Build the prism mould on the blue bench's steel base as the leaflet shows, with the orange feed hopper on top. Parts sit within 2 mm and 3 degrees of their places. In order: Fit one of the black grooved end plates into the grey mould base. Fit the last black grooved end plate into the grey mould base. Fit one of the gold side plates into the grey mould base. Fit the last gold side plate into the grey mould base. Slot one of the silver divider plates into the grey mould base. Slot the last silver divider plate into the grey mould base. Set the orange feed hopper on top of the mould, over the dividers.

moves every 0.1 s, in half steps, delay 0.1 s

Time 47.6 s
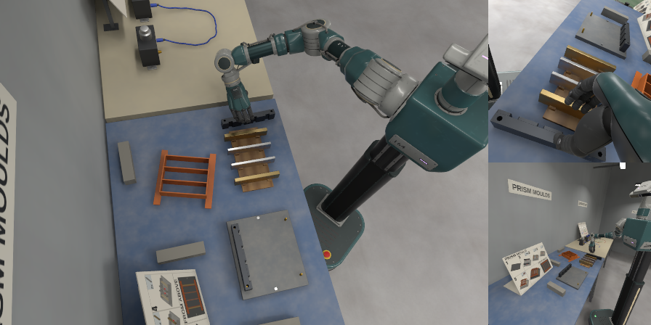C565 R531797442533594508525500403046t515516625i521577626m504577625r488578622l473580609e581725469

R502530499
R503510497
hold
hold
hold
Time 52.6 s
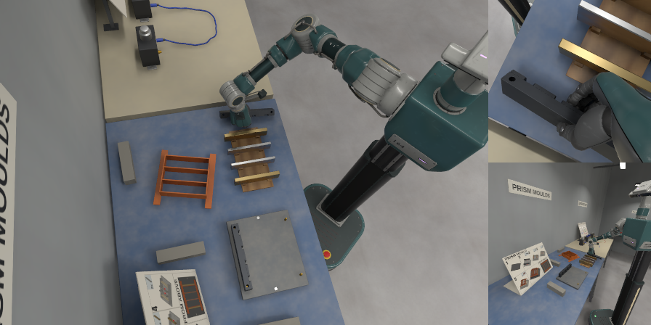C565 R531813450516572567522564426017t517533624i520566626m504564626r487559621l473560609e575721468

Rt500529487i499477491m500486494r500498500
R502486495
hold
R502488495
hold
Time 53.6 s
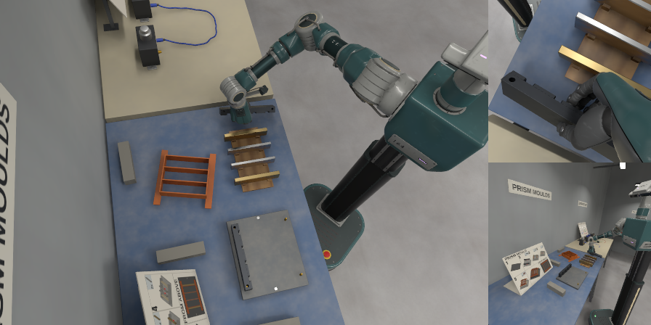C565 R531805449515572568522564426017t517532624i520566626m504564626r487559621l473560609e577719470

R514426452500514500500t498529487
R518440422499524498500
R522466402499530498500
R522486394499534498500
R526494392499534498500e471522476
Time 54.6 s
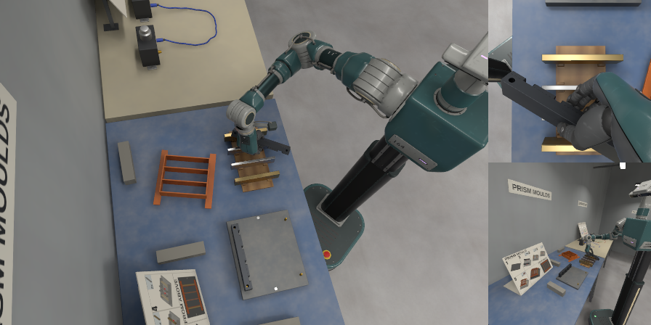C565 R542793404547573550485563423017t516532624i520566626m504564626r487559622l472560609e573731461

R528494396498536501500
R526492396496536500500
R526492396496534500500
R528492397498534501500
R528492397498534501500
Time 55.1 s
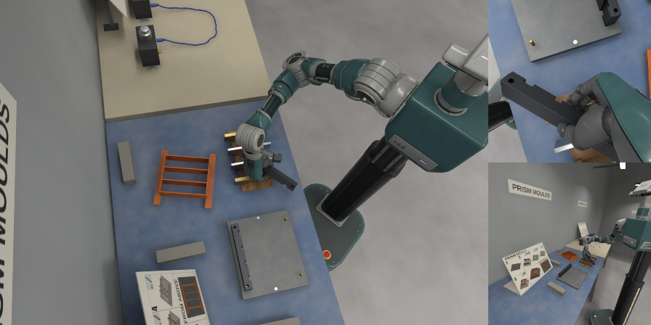C565 R549793376560573532462561431017t516532624i520566626m503564626r488559622l472560609e570743450

R528490397496534502500e508552439
R527492400496534502500
R529492399496534500500t497528487
R527492398497534499500
R527490398498534501500
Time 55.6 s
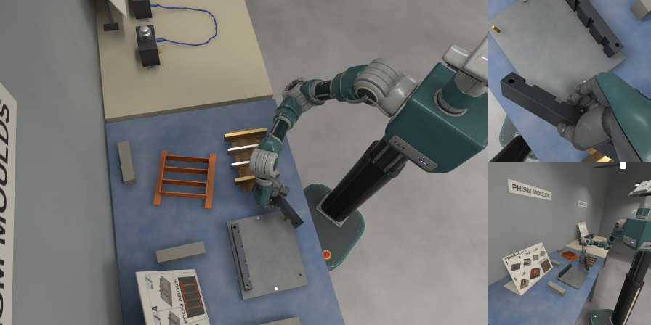C565 R557793348566574511442560444018t515532624i520565626m503564626r488559622l472560609e572756433

R527492400496536502500
R530496401496534502500
R530502405498532501500
R522518422498526501500
R515538450498518501500
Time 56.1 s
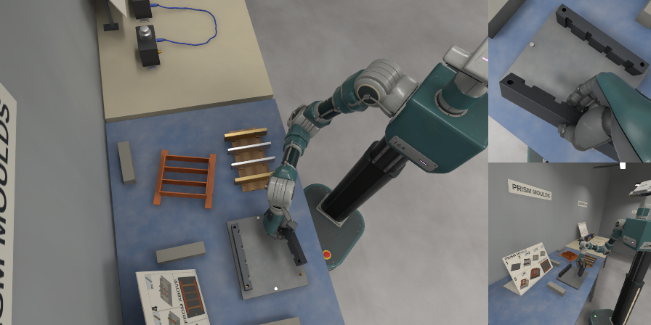C565 R564794321566574490428559463018t515532624i520565626m503564626r488559622l472561609e577766412

R507548477498510501500
R502540495
R500522500
R501504502
hold
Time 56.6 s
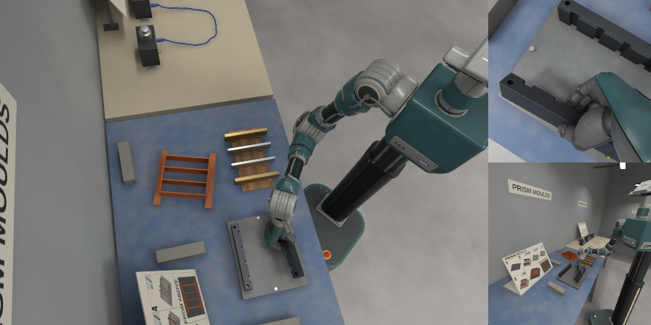C565 R565805315565574485426558468018t514532624i520565626m503564626r487559622l472561609e582768408

hold
hold
R500496500502502499500
R499500498505504498500
R499502498505506498500
R502502499504504498500t498528488i501477491r500497499l500498499
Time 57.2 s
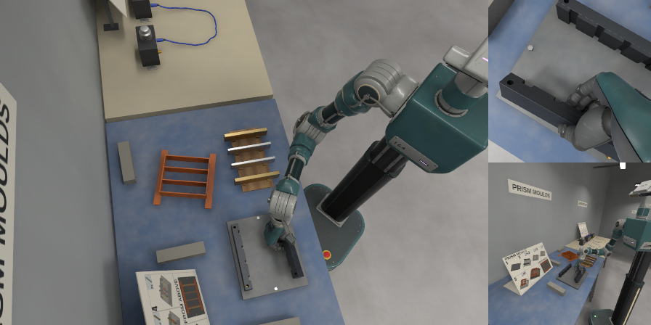C565 R565806315565574485426560470018t514532624i520565626m503564626r487559622l472561609e582768407

R507502501
R510498502
R512494503t499529488i498479492
R515490504
R515490504501500502500
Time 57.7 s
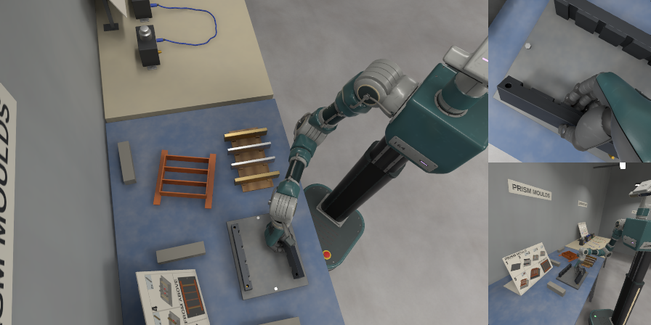C565 R566808315565574485425560472018t513531624i523565626m503564626r487560622l472562609e583768407

R518492505500500504500t501529488
R518494505498500510500
R518494505498500514500t506532486i497481493m501487495r501494498l501497500
R518494505497500512500
R515496504498500510500
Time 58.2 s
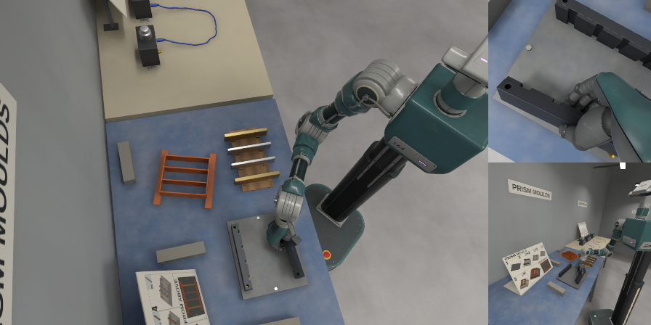C565 R567807315559579484420553471018t513532624i522565626m504564626r487560622l472562609e585769409

hold
Rt504530486i500479492l500497499
hold
hold
R507494501500500504500
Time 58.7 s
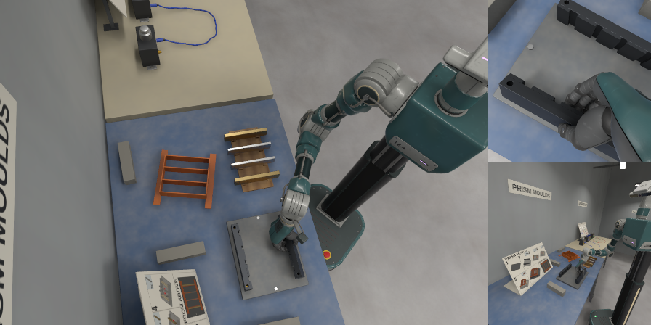C565 R568807316555582483418549471018t514532624i522565626m504564626r487560622l472561609e586769411

R507494501498500510500
R510494502496500515500
R512492503496500520500t503531486i498480493l501498500
R512494503495500524500
R514496502494500525500
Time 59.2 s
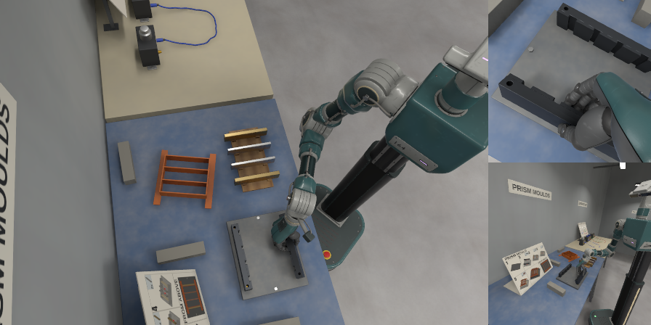C565 R568807316546587480413539470018t514532624i522565626m504564626r487559622l472561609e589769413

R514498502494500525500
R514498502494498525500
R514502502494498525500t502531486
R512504503495500524500
R512506503496500521500
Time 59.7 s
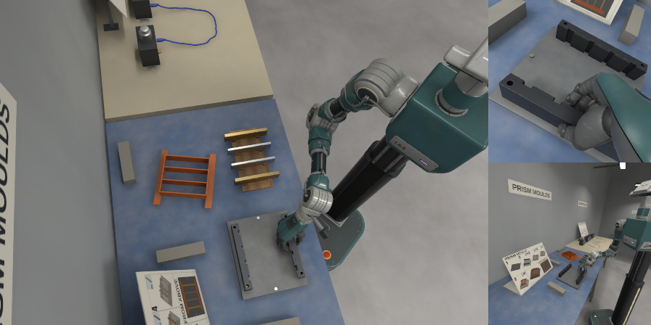C565 R570808316525593475407516468018t514531624i522565626m504564626r487559622l472561610e594769418

R510506502497500517500
R508504503497500512500
R510508502496500511500t500524491i499485495m501491496r500497499
R507508501t500509498i500495499m500497499r500499500l500499500
Rt501500500i500501500m500501500r500501500l500501500
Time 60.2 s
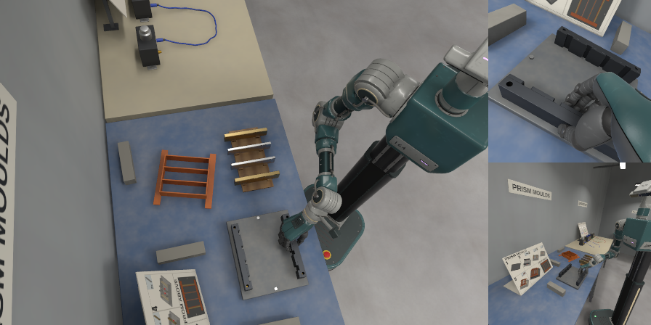C565 R571810316511595472405501468018t514531624i522564625m504563626r487559622l472560609e599768421

Rt500499500i500502500m500502500r500502500l500502500
Rt500499500i500502500m500502500r500503500l500503500
Rt500498500i500502500m500502500r500504500l500503500
Rt500494500i500505500m500505500r500508500l500507500
Rt500490500i499511499m500509499r500515500l499513500
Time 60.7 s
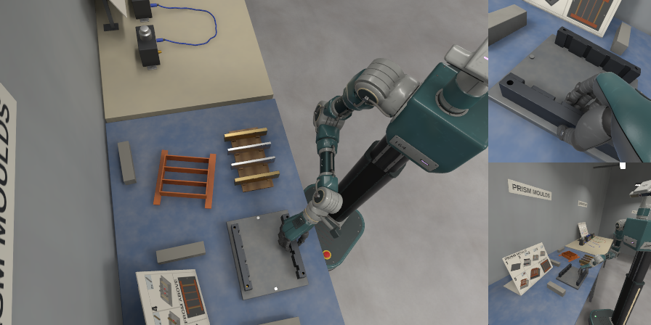C565 R571811316511595472405501468024t514528624i522568626m504567626r487562622l472563610e600769421

Ri499508500m500508499r501512500l500513500
Rt501495500i499503500r500507500
Ri500499500r500502500
Ri500498500
hold
hold
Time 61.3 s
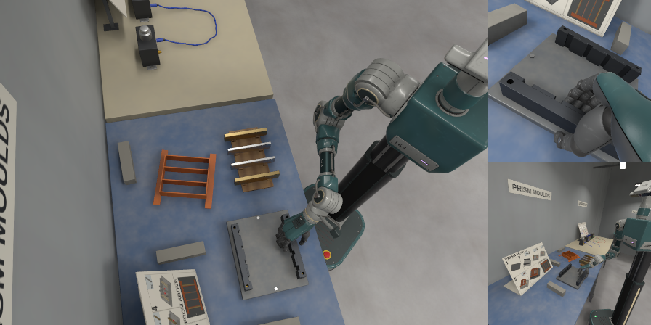C565 R571811316511595472405501468042t515518624i521575626m504576625r487576622l473578610e600768421

hold
hold
R503500501
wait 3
R503478501
R503452501
R502430499
R502420499
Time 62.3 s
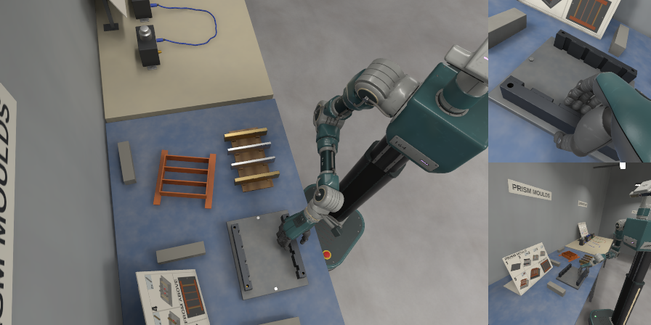C565 R571807317511595472405501468042t515518624i521575626m504576625r487576622l473578610e600768422

R504432498
R504452498
R502476499
hold
R503500501
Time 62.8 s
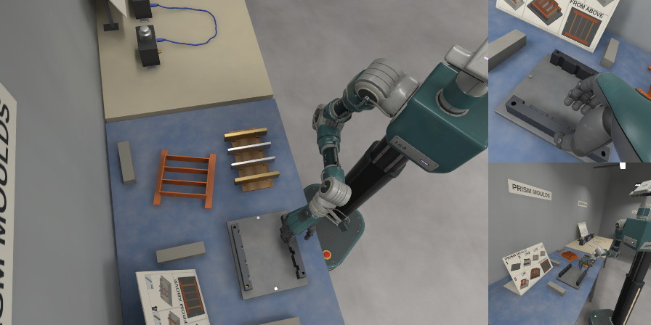C565 R571792317511595472405501468042t515518624i521575626m504576625r487576622l473578610e599769418

hold
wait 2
B501502499
B505508497
B510518494
B516528490
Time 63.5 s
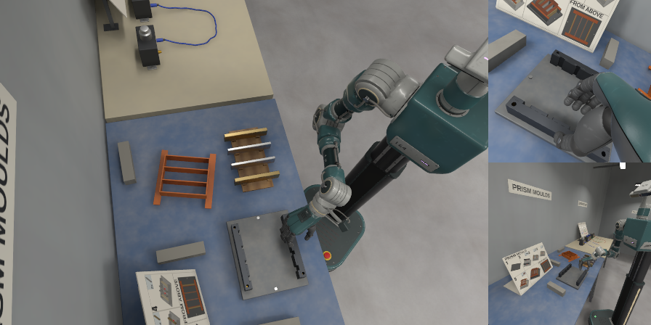C565 R571792316511595471405501468042t515518624i521575626m504576625r487576622l473578610e599769417

B521537487
B526544484
B530550481
B532554479
B534557479
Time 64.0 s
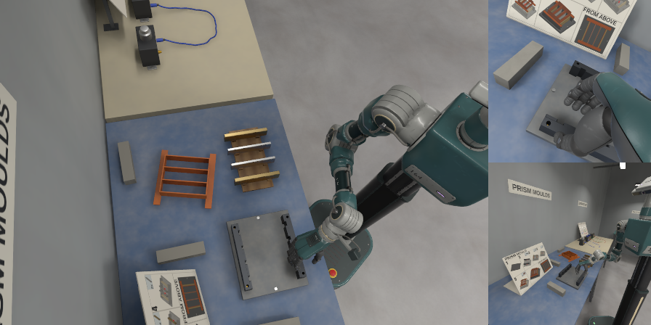C565 R576792295509595471404501474042t515518624i521575626m504576625r487576622l473578610e609769398

B535559478
B535559478
B534557478
B532553480
R501498502 B529549482
